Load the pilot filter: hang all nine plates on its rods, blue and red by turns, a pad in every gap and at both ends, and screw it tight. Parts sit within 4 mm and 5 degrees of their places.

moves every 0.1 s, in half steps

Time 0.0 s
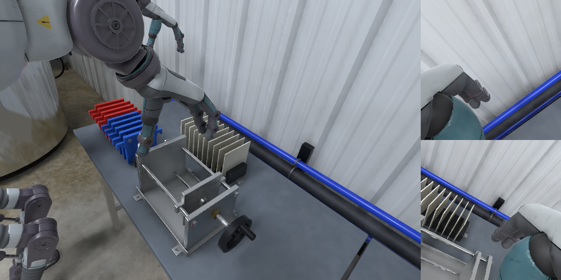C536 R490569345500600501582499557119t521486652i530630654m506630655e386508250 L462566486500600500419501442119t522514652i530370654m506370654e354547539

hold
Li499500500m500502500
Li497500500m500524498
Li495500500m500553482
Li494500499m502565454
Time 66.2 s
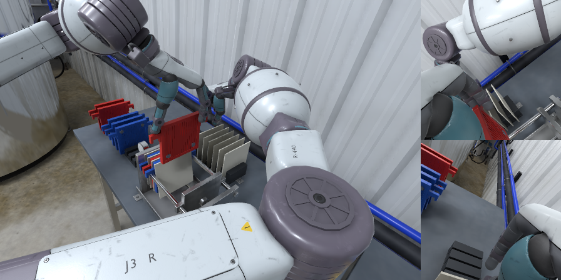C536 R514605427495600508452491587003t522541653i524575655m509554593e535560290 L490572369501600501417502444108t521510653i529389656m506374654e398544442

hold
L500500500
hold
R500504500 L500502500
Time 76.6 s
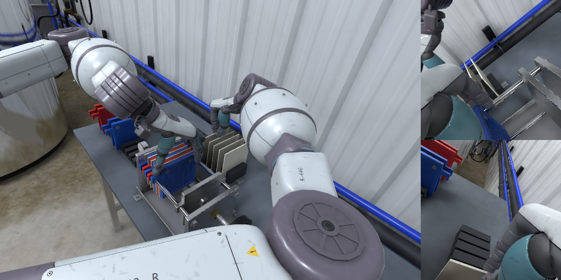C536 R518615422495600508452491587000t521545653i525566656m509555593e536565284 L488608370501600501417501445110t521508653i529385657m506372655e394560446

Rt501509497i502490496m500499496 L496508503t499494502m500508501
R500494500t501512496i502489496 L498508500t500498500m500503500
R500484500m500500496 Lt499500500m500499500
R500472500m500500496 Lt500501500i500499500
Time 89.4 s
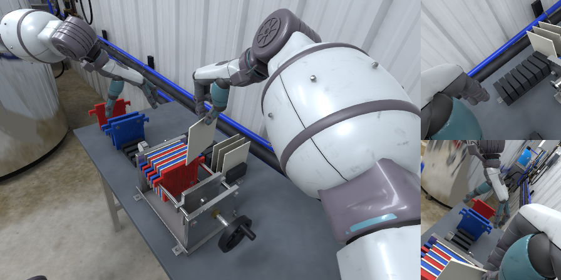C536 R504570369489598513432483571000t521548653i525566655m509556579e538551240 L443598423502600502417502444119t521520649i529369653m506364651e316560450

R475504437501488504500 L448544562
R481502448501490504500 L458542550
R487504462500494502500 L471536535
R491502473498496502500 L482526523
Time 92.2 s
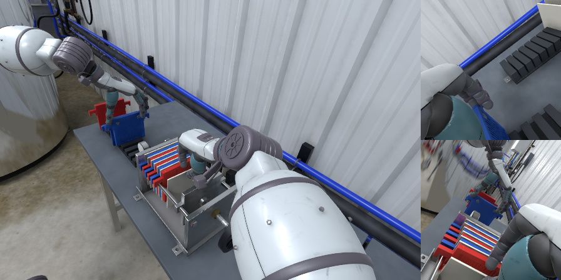C536 R496606363481594527447467578004t521541653i524575654m509554586e534569218 L434610433502600501418503443108t522507654i530387656m506370654e298567443

R498496500514488508500m500501505 L502414502
R496496503514486508500m500500503 L502400500
R488496512512488508500m500500503 L502392498e520468509
R481498521509492507500m500500503 L505394495e530464507
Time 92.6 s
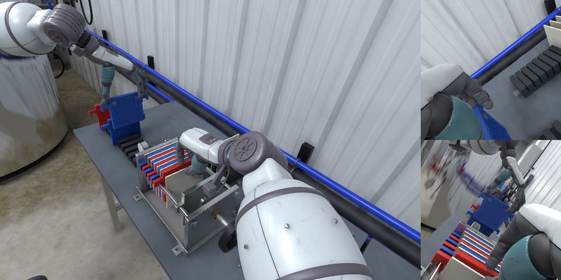C536 R494605365473590534443457570004t521541653i524575654m509555591e534574218 L434589433502600502418503443108t522507654i530387656m506370654e301562444

R483500519505496503500 L517402483e545460515
R488500512502498502500m500500502 L532414464t498492501
R497486505 L551436443
R502478502500500500500 L563466428
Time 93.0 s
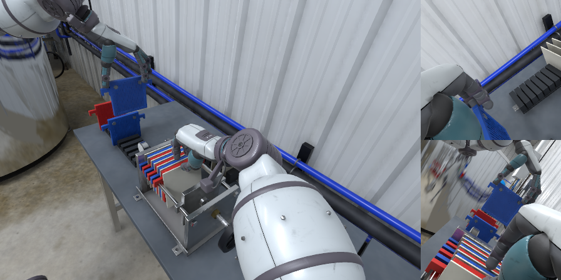C536 R492603367472589535442455568004t521541653i524575654m509555593e535575221 L442573424502600501418503443107t521506654i530387656m506370654e314554448

R510468510498502498500e504476513 L568484422e603466521
R516466524493504495500 L570496421t499492502i500502500m501510501e606464516
R532474545489508494500 L570500421e610466512
R548486567486510492500 L569500419e612466505
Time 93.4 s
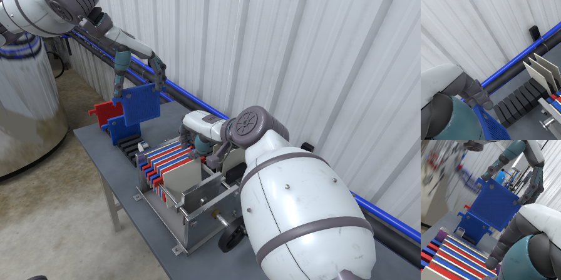C536 R497597374476592530444461573004t521541653i524575654m509555593e537570227 L457572406502600502418503443107t521507654i530389656m506370654e337546452

R558494579486510490500 L570502421e611468499
R563498585486510488500 L570502421e614470493
R563500585486510488500 L569498419500502500500e615470487
R561502585486512488500 L568498420e612472481
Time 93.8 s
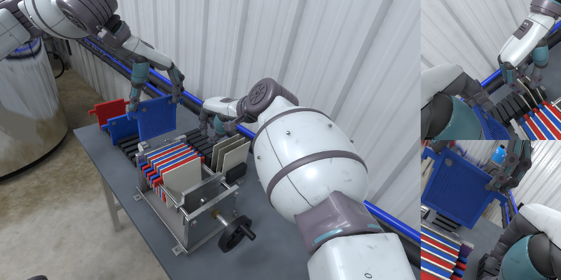C536 R509597389483596522446472579004t521541653i524575654m509555593e540563247 L471572391502600502417502444107t521507654i530389656m506370654e362539451

R561510583486512488500 L568500420e609474475
R558520581485512486500 L568500420e610478469
R552530570488510488500 L570500421e607478464
R542534558490508490500 L568500422e602478458
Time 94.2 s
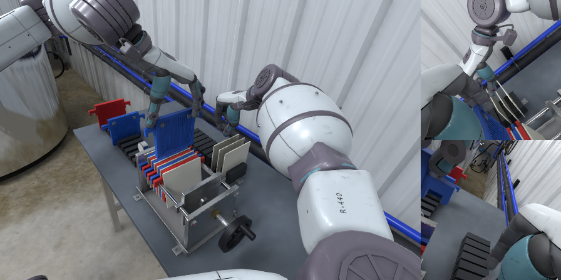C536 R523602407492599511451486586004t521541653i524575654m509555593e539559267 L488572372501600502417502444107t521507654i530389656m506370654e387534444

R531528541492506491500 L561498429e588480459
R521520527495506493500 L549498441e571486464
R511510514 L534498460e548492474
L520498474e528492483
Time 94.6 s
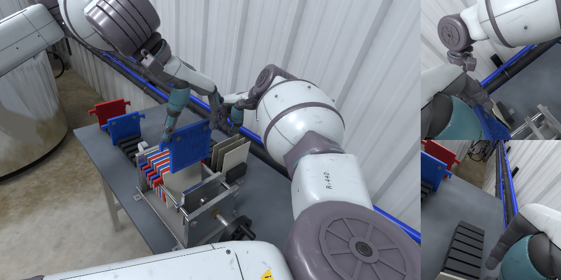C536 R527606412495600508453491588004t521541653i524575654m509555593e538558275 L497572360501600502417502444107t521507654i530389656m506370654e403531436

L510500488e516498489
L503498495
hold
hold
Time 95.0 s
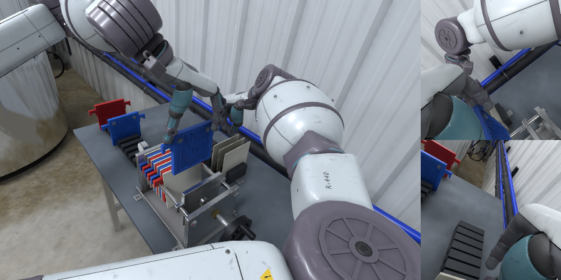C536 R527606412496600508453491588004t521541653i524575654m509555593e538558275 L498572359502600502417502444107t521507654i530389656m506370654e405530435

R498518498498500502500 L493522505498498500500
R498536498 L489548508498496500500
R500542500 L493576507e498538514
R500532502 L496594503e506542509
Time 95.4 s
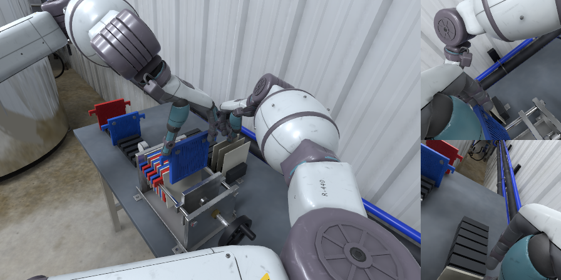C536 R527612412495600507454491588004t521541653i524575654m509555593e538561275 L497584361502600501418502442107t521507654i530389656m506370654e404535437

R500522500 L496598503e504546511
R500516498t500501500 L493588505t500491502m499510501
R500508498t500504500i500497500 L490568510
R502504498t500504500 L490552510
